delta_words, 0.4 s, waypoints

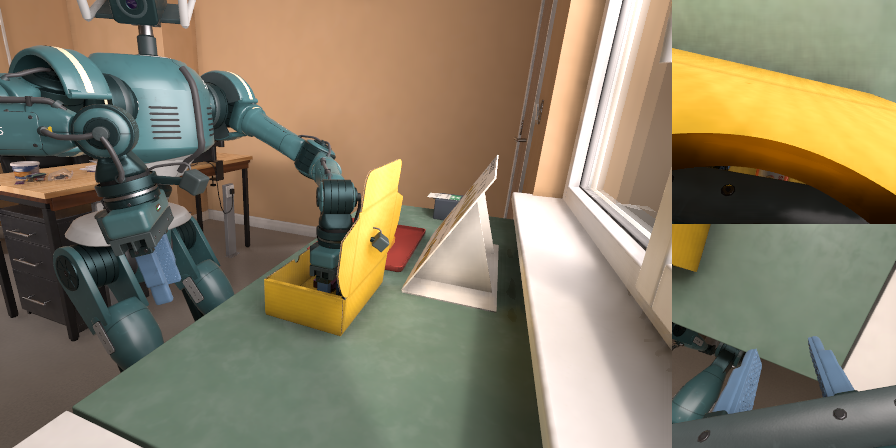R -224 241 467, 21 98 6, 21 2 -98, 48. L 7 363 647, 0 100 -1, -42 -1 -91, 69. Base. Camera 380, 1 30 95, 100 -3 0

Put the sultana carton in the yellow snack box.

R right 0 L right 2 up 66 away 5 open 6 B500500500
